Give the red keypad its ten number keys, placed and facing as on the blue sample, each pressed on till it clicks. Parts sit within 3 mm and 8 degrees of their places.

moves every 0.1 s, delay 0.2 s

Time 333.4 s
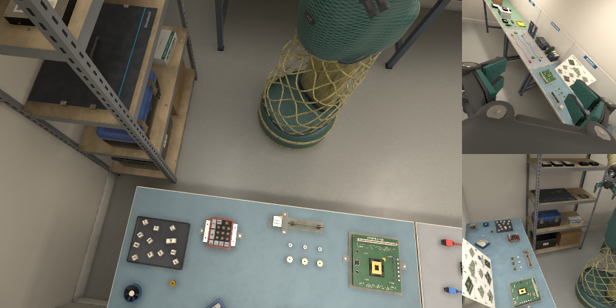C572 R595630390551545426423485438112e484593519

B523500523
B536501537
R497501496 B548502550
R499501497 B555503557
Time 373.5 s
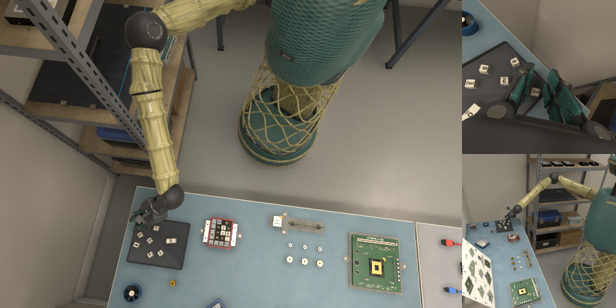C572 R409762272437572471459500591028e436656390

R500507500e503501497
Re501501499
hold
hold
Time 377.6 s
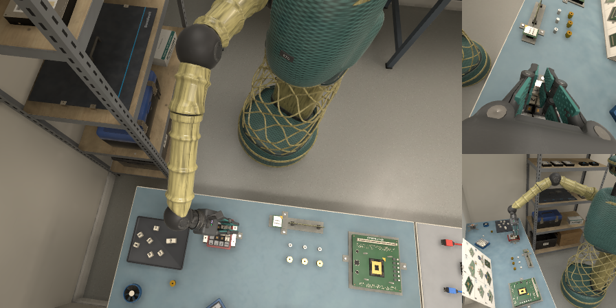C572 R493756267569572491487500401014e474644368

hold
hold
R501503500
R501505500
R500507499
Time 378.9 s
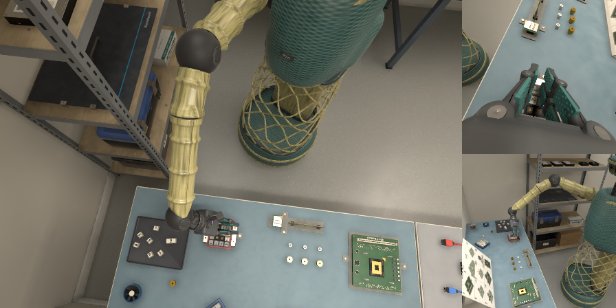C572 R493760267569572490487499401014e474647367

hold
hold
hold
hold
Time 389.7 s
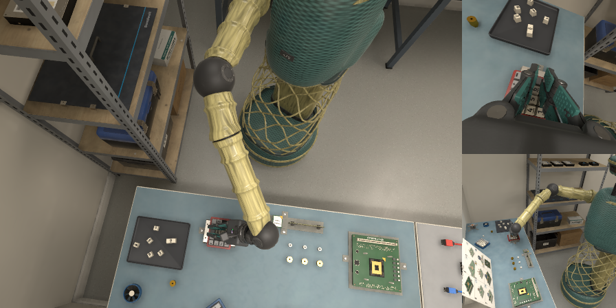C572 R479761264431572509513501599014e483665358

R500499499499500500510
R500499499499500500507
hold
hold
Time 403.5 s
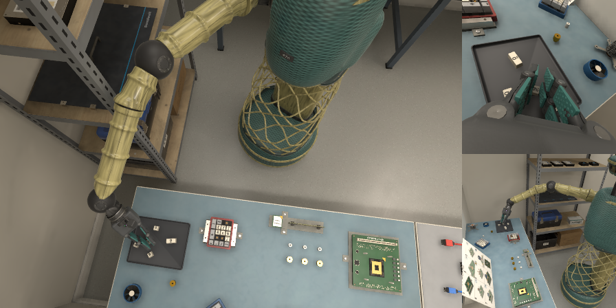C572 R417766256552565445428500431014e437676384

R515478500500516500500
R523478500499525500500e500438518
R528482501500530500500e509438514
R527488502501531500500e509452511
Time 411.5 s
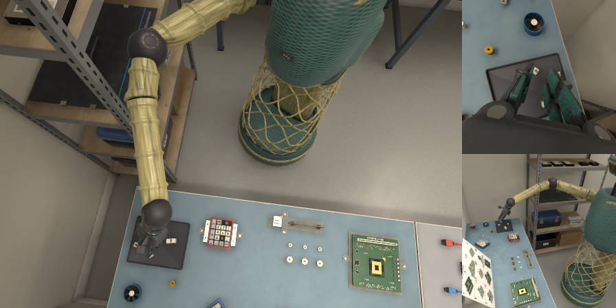C572 R422752252469587462422499563028e432672389

R478518497503487498500
R489514499502493500500
hold
hold
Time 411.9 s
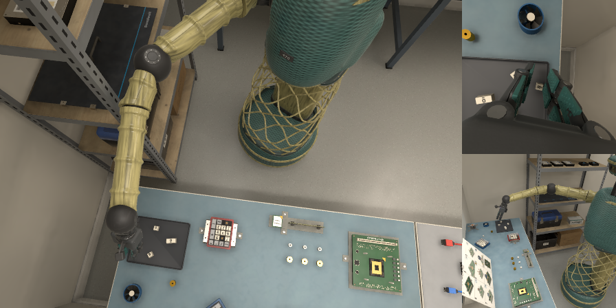C572 R405760249487592463406500535028e433686387

hold
R500500500
hold
hold
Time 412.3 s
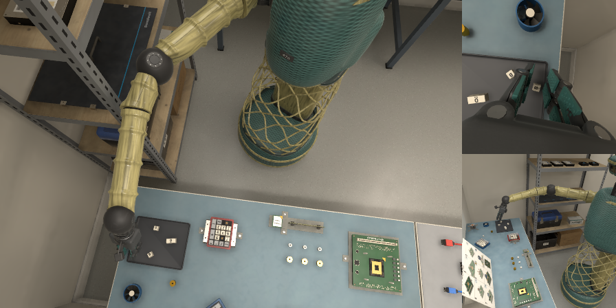C572 R404761249487592463406499533028e434687386

R498506501
R496513502
R497515502
R499511501
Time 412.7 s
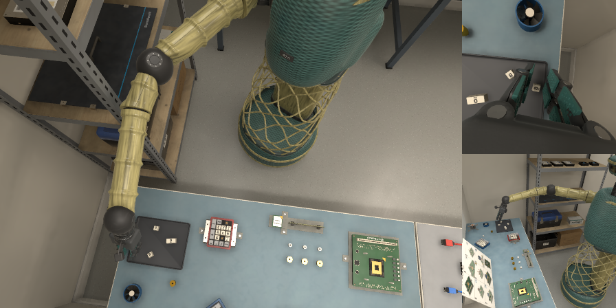C572 R403762249487592463406499533028e434688386

R500506501
R500502500
hold
R500500500500500500472
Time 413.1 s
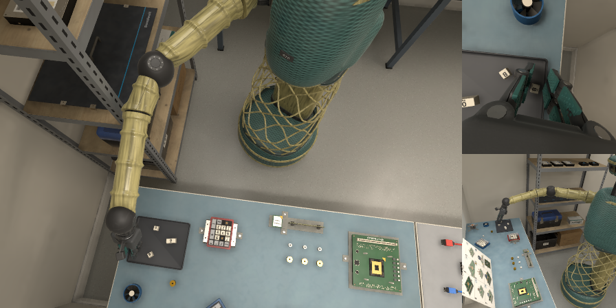C572 R403767249487592463406499533028e434691386

hold
hold
hold
hold
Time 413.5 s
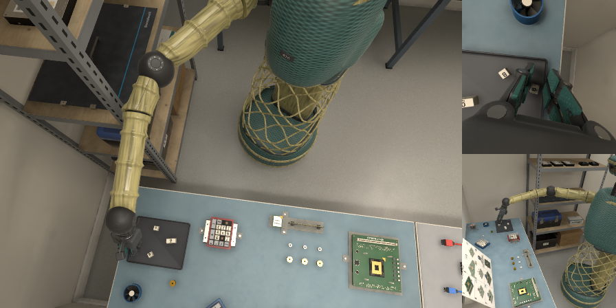C572 R402767249487592463406499533028e434691386

hold
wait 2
R501493500
R502486500
R509479501500505500500
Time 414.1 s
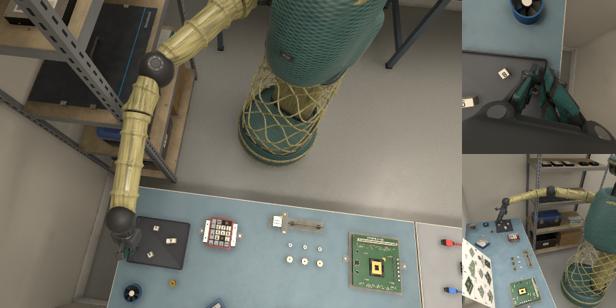C572 R402767249487592463406499533014e434691386

R520477502500510499500
R535477502500518500500
R547480504500524500500
R554484505500527500500
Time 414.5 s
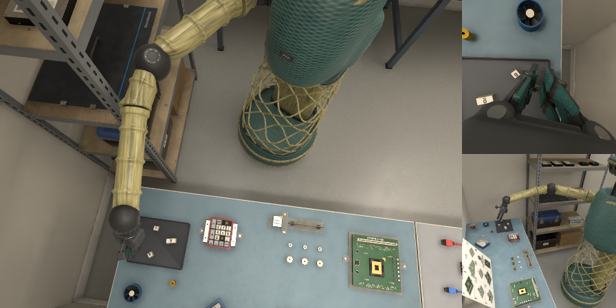C572 R407760250484592464408500540014e433684387

R555488505501528500500
R556491505501529499500
R557493505501529499500
R558495506501529500500
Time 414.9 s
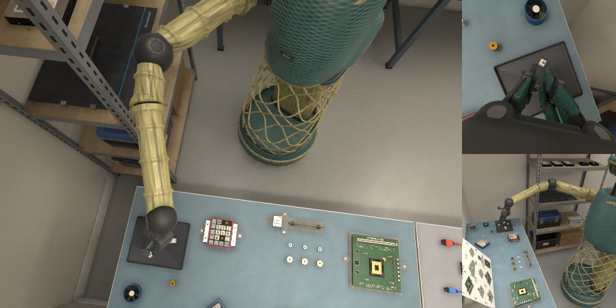C572 R431752252470592473434500575014e438670384

R559497506501529500500
R559499506501529500500
R559503506501529500500
R556507506500528500500
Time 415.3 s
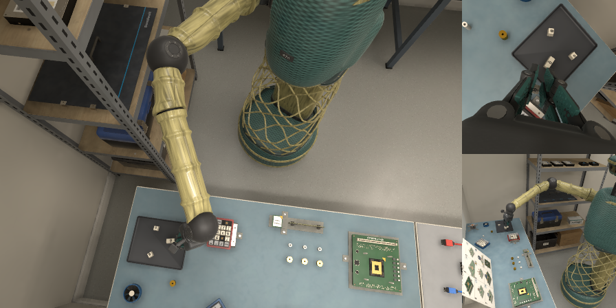C572 R455750255463592488471501596014e450663376

R549511505500524499500
R534514503500516499500
R519514502501509499500
R507509501500504500500
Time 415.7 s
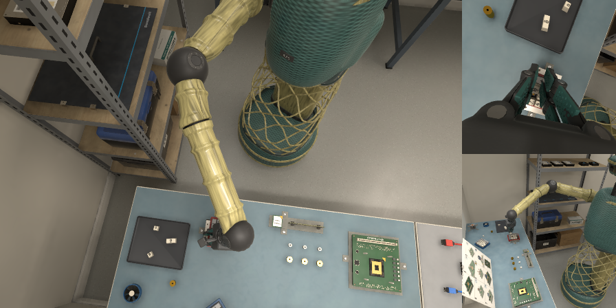C572 R478754258461592502508501600014e464664367

hold
R501500500500500500500
hold
R500500500
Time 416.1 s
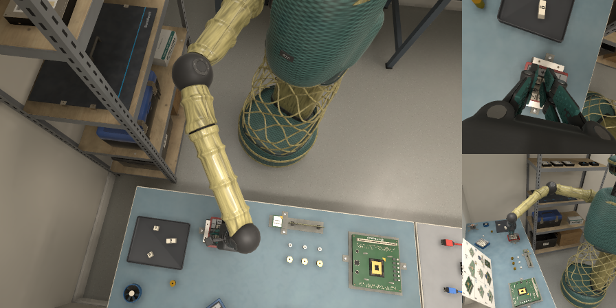C572 R481757258461592504514501599014e468667364

hold
hold
hold
R500502500
R500505500
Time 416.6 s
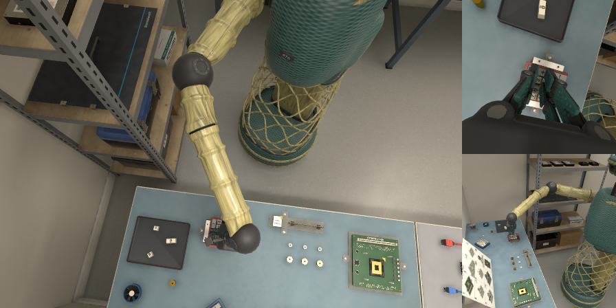C572 R481757258461592505514501599014e468667364

R500507501
R501507500
R501506500
R500505500
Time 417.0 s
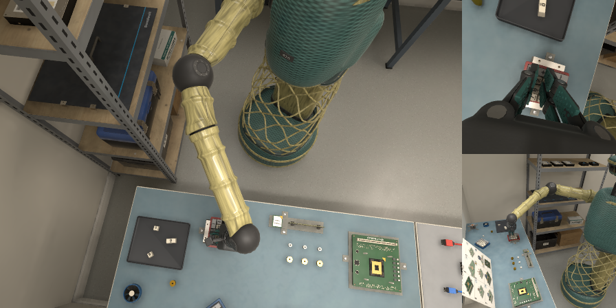C572 R480759259461592505514501599014e468668364

R500504500
R500503500
hold
R501502500500500500510
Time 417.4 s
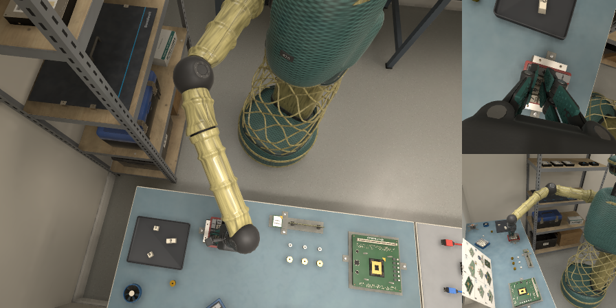C572 R481761259462592505514501599014e468669364

R501502500500500500507
hold
hold
hold
hold
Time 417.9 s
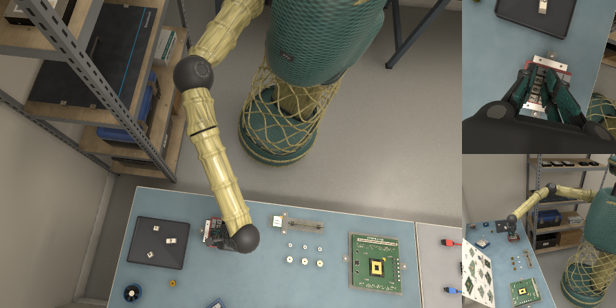C572 R481761258462592504514501599021e468669364

R500500501
R500497501
hold
hold
R500499500500500500479
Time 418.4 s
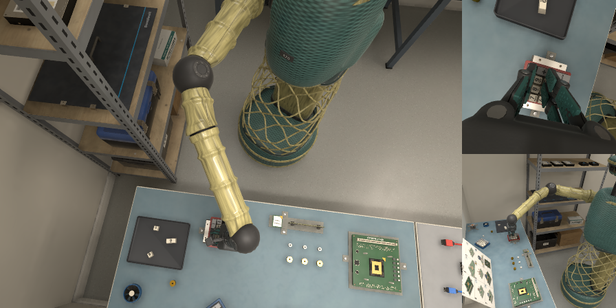C572 R481761259462592504514501599021e468669364

hold
hold
hold
R500500500
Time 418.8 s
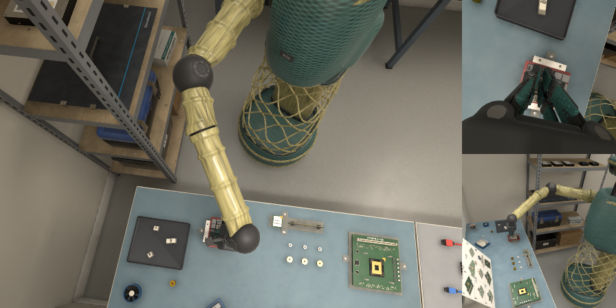C572 R481760259462592504514501599000e468669364

R500502500
R500505500
R500508500
R500509500
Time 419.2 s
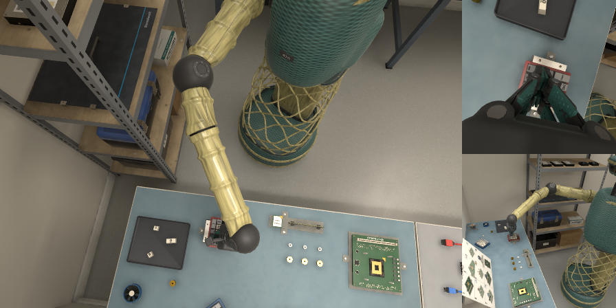C572 R481761259462592504514501599000e468669364

R500512500
R499515500
R499515500
hold
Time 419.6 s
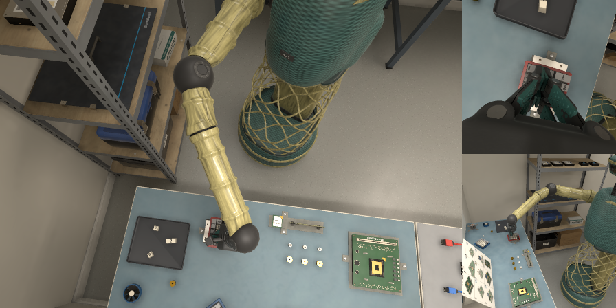C572 R481762259462592504514501599000e468670364

hold
R500503500
R499491500501500501522
R490478499501499504500
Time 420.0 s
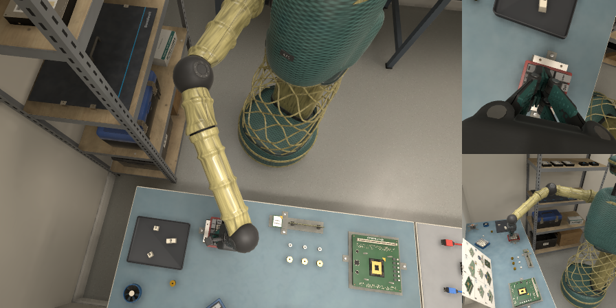C572 R481762259462593504514501599000e468670364

R478470499501498507500
R461475498502496512500
R445486496502494516500
R438496495502493519500
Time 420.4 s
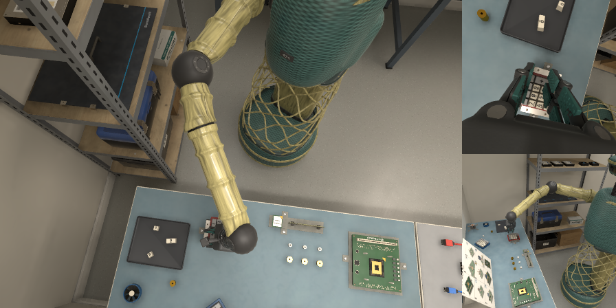C572 R474753258455589504511501599028e468665365

R437502496501493519500
R443510497501493518500
R451517497500494516500
R468521498500496511500
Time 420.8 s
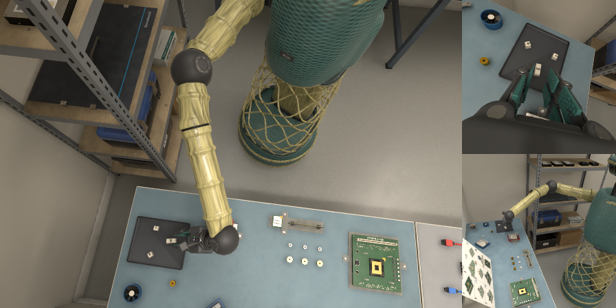C572 R448751256433575501501500600028e467664365

R483520499500498506500
R494512500
R499505501499499501500
hold
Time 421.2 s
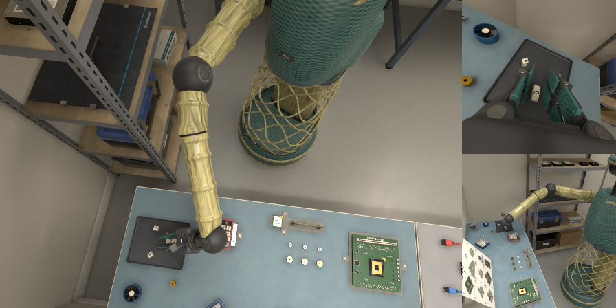C572 R436759255424565498497500600028e467670364

hold
hold
R500507502
R500513505
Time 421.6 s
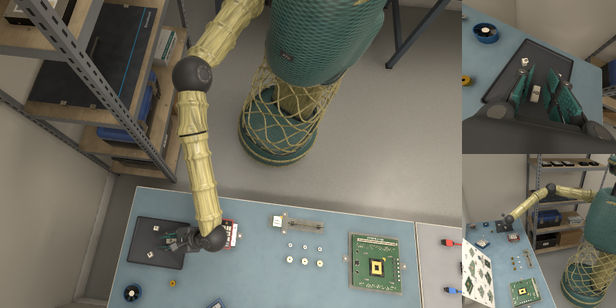C572 R436760255424565496496501600028e467670364

R500514505
R500511502
R501506500
R501502500
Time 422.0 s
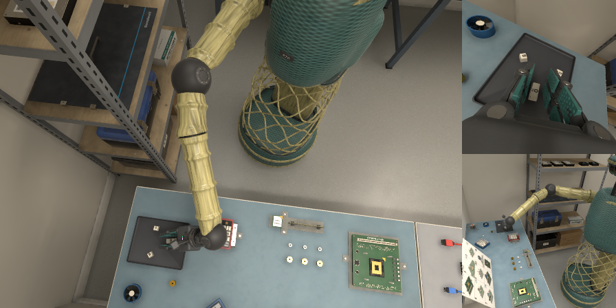C572 R435764256424565496496501600028e466672364

R500500500
R500500500500500500472
hold
hold
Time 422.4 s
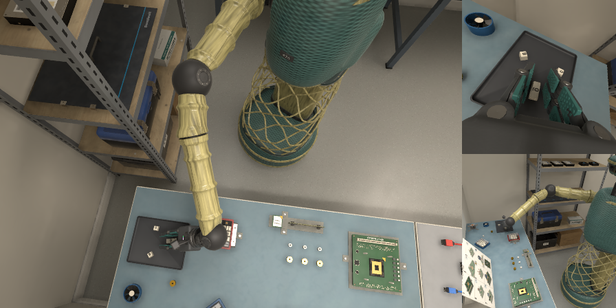C572 R435766256424565496496501600028e467673364

hold
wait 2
R500494500
R501487500500499500500
R505481501500492500500
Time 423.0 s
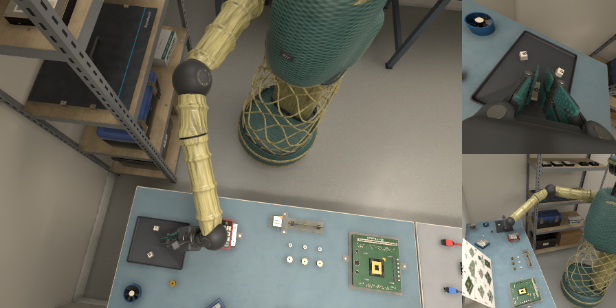C572 R436766256424565496496501600014e467673364

R510479502500483500500
R515481504500473500500
R518484504500467500500
R520488504500464500500
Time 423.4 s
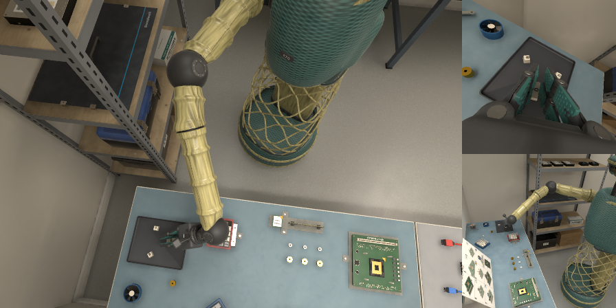C572 R437760256424564490488501599014e463664367

R522490504500462499500
R522492505500462499500
R522493505500462499500
R522494504501462499500
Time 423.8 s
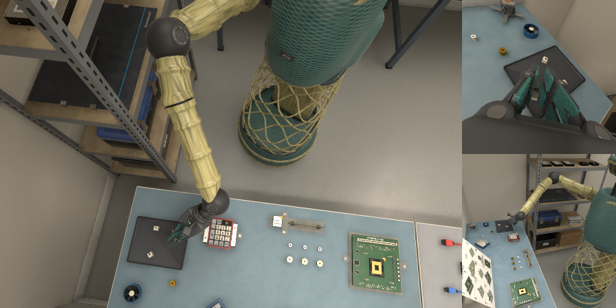C572 R445754258437563455442500582014e452647380

R523494504500462499500
R523495504500462499500
R522496504500462500500
R522497503500462500500
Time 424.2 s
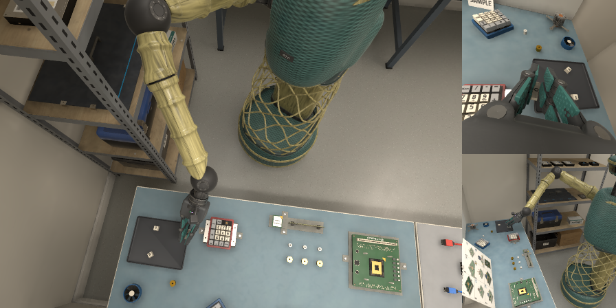C572 R456750260474564428406500533014e440641393

R522497503500462499500
R522497504500462499500
R522498505500462500500e506501493
R522500504500462500500e507509487
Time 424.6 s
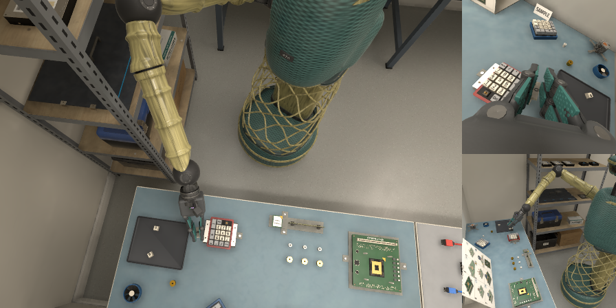C572 R466749262516564425402499478014e435639398

R522501504501462500500e508516482
R522502504501462500500e511520478
R522504505500463500500e514525473
R520506504500465499500e516529472
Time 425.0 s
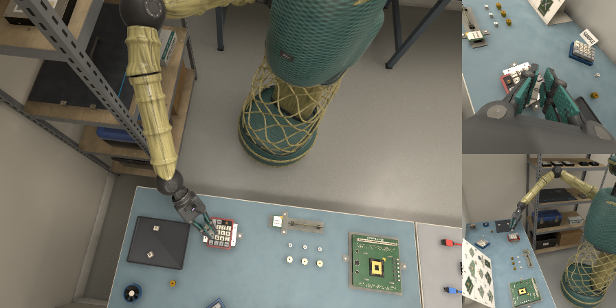C572 R475749265553564445429499430014e438642394

R518508503500468500500e518531471
R514511502500476500500
R510512501500485500500
R505508501500493500500
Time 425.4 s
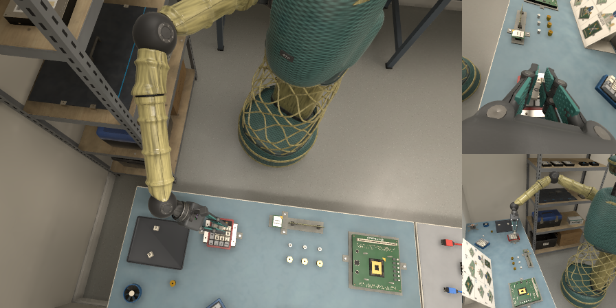C572 R483751267573565479473499404014e445653383

hold
hold
R499499500500500500500
hold
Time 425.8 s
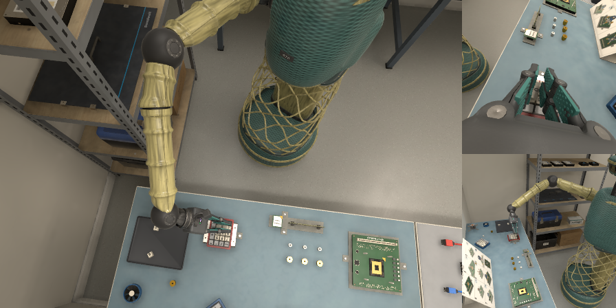C572 R486754268575565489486499401014e448659379

R500500500
R502501501
R507503506
R511505511
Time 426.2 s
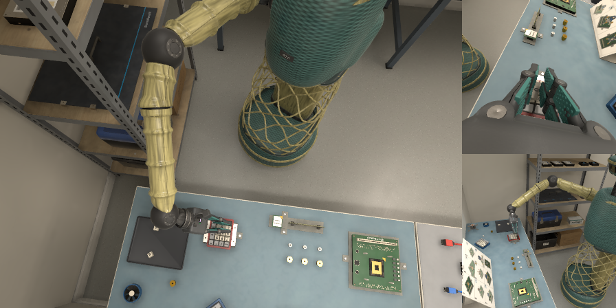C572 R486754268575565489486500401014e448659379

R511505511
R507505507
R503506503
R501507501
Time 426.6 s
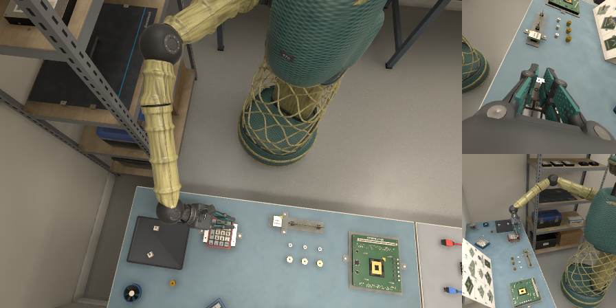C572 R490756272575565489486499401014e447657380

R501506500
R501506500
R500505500
R500504500
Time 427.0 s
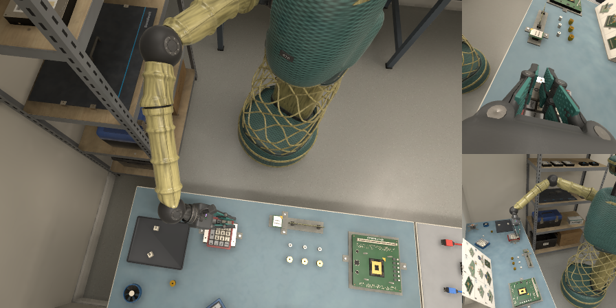C572 R490759272575565489486499401014e447658380

hold
R500501500500500500510
R500501500500500500507
hold
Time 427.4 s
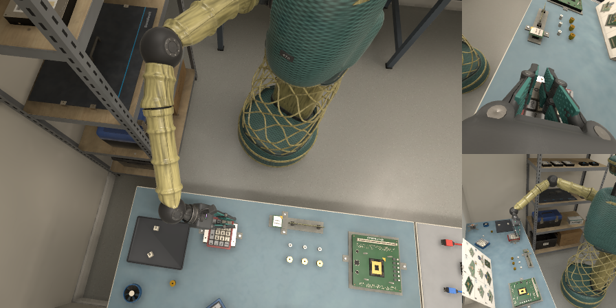C572 R490760272575565489486499401014e447659379

R501500500
hold
hold
R502497499
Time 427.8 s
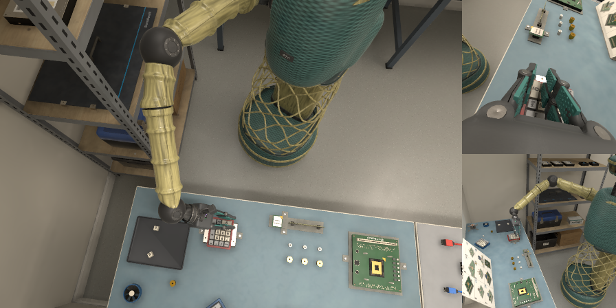C572 R490761272575565489486499401021e446659380

R502495499
R502496500
hold
hold
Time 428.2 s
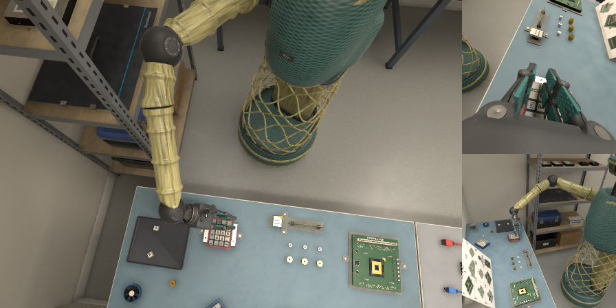C572 R491759272575565489486499401021e447658380

R500499500500500500479
hold
hold
hold
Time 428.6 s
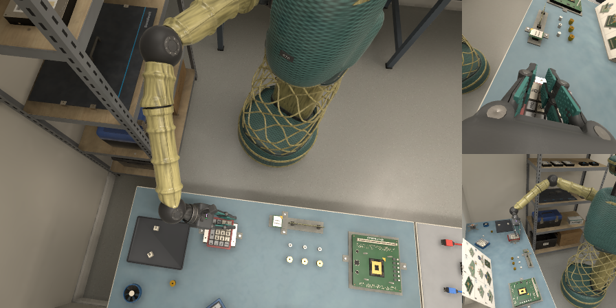C572 R491759272575565489486499401020e447658380

R500501500
R500503500
R501505500
R501506500
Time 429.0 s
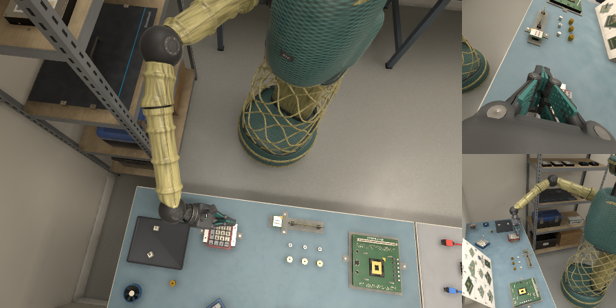C572 R490759272575565489486499401000e447658380

R501507500
R501510500
R501512500
hold
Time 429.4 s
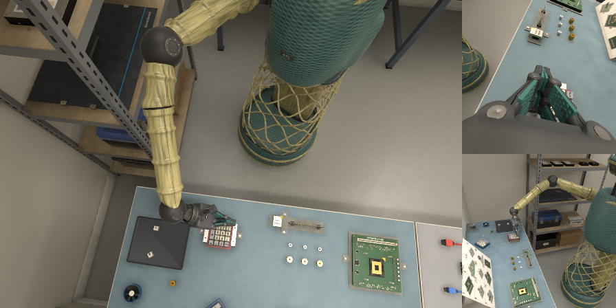C572 R491760272576565489486499401000e447659379

hold
R501501500
R499490500501500501540
R494479501501500500540
R488470503500500500540
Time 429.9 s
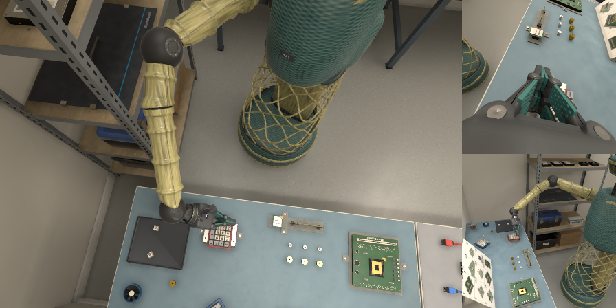C572 R491760272576564489486499401000e447659379

R481463503500500500540
R477458503500499500540
R477458503500499500540
R480462504500500500540e494483513
